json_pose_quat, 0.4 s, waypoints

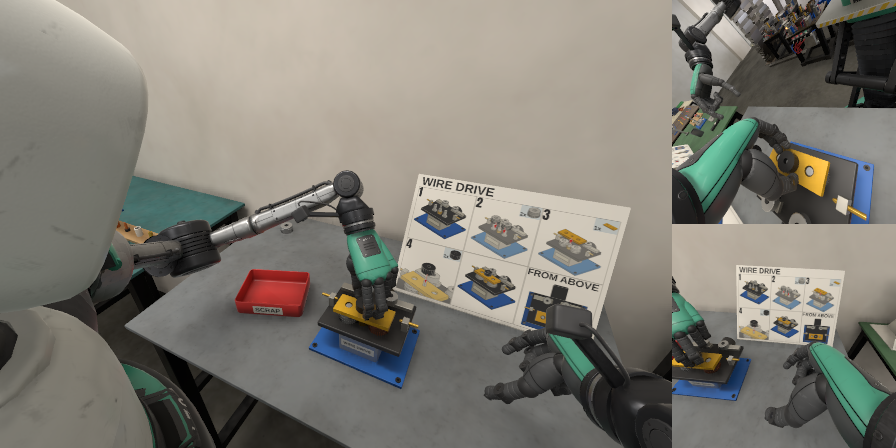R 454 -159 180, -8 55 -83, 99 14 0, 43, tips 15 7 125, 15 87 126, 6 44 75, -10 41 66, -21 39 60. L 446 83 131, 0 -3 -100, 39 92 -2, 38, tips 15 -21 124, 24 -73 125, 6 -74 126, -10 -40 66, -21 -39 60. Base. Camera 118 -194 569, 58 62 -52, 73 -69 -2
{"right": {"position": [0.454, -0.159, 0.180], "rotation": [0.220, -0.627, -0.722, -0.193], "gripper": 0.043, "thumb": [0.015, 0.007, 0.125], "index": [0.015, 0.087, 0.126], "middle": [0.006, 0.044, 0.075], "ring": [-0.010, 0.041, 0.066], "little": [-0.021, 0.039, 0.060]}, "left": {"position": [0.446, 0.083, 0.131], "rotation": [0.004, 0.197, 0.980, -0.012], "gripper": 0.038, "thumb": [0.015, -0.021, 0.124], "index": [0.024, -0.073, 0.125], "middle": [0.006, -0.074, 0.126], "ring": [-0.010, -0.040, 0.066], "little": [-0.021, -0.039, 0.060]}, "base": [0.000, 0.000, 0.000]}

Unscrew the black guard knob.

{"right": {"little": [-0.021, 0.039, 0.059]}, "left": {"position": [0.444, 0.079, 0.130], "rotation": [0.010, 0.587, 0.810, -0.014], "gripper": 0.037, "middle": [0.006, -0.074, 0.125]}}
